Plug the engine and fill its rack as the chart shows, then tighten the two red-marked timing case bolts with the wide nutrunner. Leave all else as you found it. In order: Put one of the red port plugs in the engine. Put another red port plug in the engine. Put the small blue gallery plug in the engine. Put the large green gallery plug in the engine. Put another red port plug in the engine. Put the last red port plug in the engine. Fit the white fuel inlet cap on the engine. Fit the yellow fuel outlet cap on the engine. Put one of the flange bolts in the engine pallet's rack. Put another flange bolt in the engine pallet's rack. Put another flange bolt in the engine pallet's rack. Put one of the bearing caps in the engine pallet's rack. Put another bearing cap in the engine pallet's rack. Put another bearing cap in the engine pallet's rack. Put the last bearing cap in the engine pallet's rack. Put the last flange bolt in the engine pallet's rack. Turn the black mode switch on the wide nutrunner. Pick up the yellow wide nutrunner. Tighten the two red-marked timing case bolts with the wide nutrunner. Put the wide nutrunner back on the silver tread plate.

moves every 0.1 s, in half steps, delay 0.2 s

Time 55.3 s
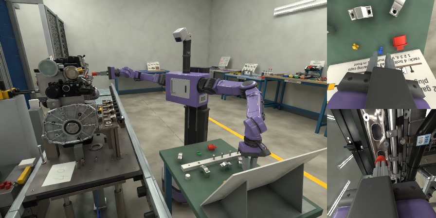C517 R373531578406500466500600500003e436547678 L597629419500600500600500493024e623550494

R455500487e489502478 L498578501
R463500489 L498566501500498500500
R474498492 L498548501
R483498494 L500532500
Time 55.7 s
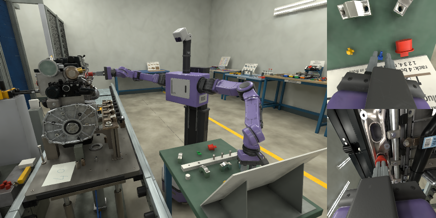C517 R367531576406500467500600501003e435547676 L597639418500600500600500495024e620551492

L500520500
R495500499
hold
hold
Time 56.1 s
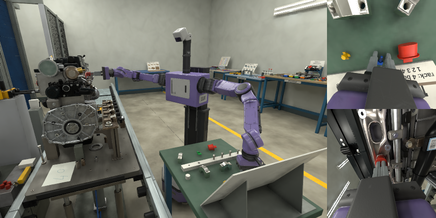C517 R365531575406500466500600500003e434547674 L597645419500600501600500496024e617552491

hold
L500500500500500500476
hold
hold
hold
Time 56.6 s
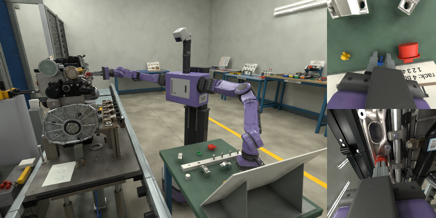C517 R364531575406500466500600500003e434547674 L596645419500600500600500496007e617553491

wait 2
R495500499 L500490500
R488500495 L500480500
R477500493 L500460500
R471500490 L498444501
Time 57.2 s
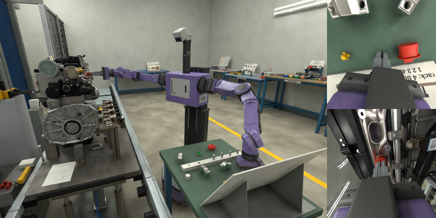C517 R364531575406500466500600500003e434547674 L596644419500600500600500496006e617552491

R471500490 L497426502500502500500
R476500491 L494414506500504500500
R485500495 L486412511502514499500
R493500500498500501512 L475414520502524499500
